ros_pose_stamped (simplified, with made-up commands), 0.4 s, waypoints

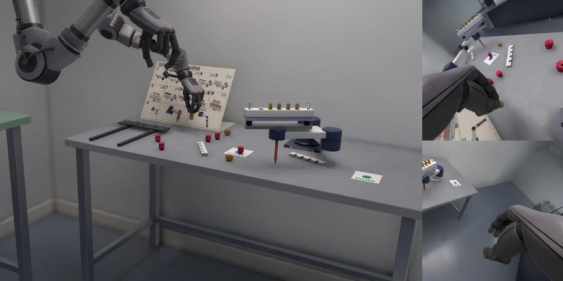R 480 -320 408, 1 0 -100, 100 -1 1, 32, tips 15 23 124, 23 71 125, 5 71 125, -11 40 66, -27 37 59. L 364 491 104, 0 0 -100, -82 57 0, 2, tips 15 -37 124, 21 -52 124, 5 -57 126, -12 -43 56, -28 -40 51. Base. Camera 851 -1479 564, -19 94 -28, 98 21 3
right_pose: {position: {x: 0.4797, y: -0.3203, z: 0.4082}, orientation: {x: 0.710, y: 0.705, z: 0.003, w: 0.000}}
right_gripper: {position: 0.0324}
right_thumb: {thumb_x: 0.0149, thumb_y: 0.0233, thumb_z: 0.1239}
right_index: {index_x: 0.0226, index_y: 0.0709, index_z: 0.1248}
right_middle: {middle_x: 0.0050, middle_y: 0.0706, middle_z: 0.1250}
right_ring: {ring_x: -0.0113, ring_y: 0.0399, ring_z: 0.0658}
right_little: {little_x: -0.0270, little_y: 0.0373, little_z: 0.0592}
left_pose: {position: {x: 0.3640, y: 0.4905, z: 0.1040}, orientation: {x: 0.462, y: -0.887, z: -0.002, w: 0.001}}
left_gripper: {position: 0.0022}
left_thumb: {thumb_x: 0.0153, thumb_y: -0.0374, thumb_z: 0.1243}
left_index: {index_x: 0.0209, index_y: -0.0520, index_z: 0.1243}
left_middle: {middle_x: 0.0050, middle_y: -0.0572, middle_z: 0.1258}
left_ring: {ring_x: -0.0118, ring_y: -0.0426, ring_z: 0.0557}
left_little: {little_x: -0.0278, little_y: -0.0402, little_z: 0.0507}
base: {forward: 0.0000, left: 0.0000, turn_left: 0.000}

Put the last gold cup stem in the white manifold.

right_pose: {position: {x: 0.4799, y: -0.3204, z: 0.4083}, orientation: {x: 0.710, y: 0.705, z: 0.003, w: 0.000}}
right_gripper: {position: 0.0325}
right_thumb: {thumb_x: 0.0149, thumb_y: 0.0228, thumb_z: 0.1239}
right_index: {index_x: 0.0228, index_y: 0.0701, index_z: 0.1248}
right_middle: {middle_x: 0.0050, middle_y: 0.0708, middle_z: 0.1250}
right_ring: {ring_x: -0.0115, ring_y: 0.0405, ring_z: 0.0652}
right_little: {little_x: -0.0271, little_y: 0.0375, little_z: 0.0591}
left_pose: {position: {x: 0.4624, y: 0.3870, z: 0.1640}, orientation: {x: 0.462, y: -0.887, z: -0.001, w: 0.000}}
left_gripper: {position: 0.0000}
left_thumb: {thumb_x: 0.0153, thumb_y: -0.0443, thumb_z: 0.1223}
left_index: {index_x: 0.0209, index_y: -0.0518, index_z: 0.1249}
left_middle: {middle_x: 0.0050, middle_y: -0.0503, middle_z: 0.1228}
left_ring: {ring_x: -0.0116, ring_y: -0.0423, ring_z: 0.0562}
left_little: {little_x: -0.0276, little_y: -0.0403, little_z: 0.0506}
base: {forward: 0.0002, left: 0.0000, turn_left: 0.000}
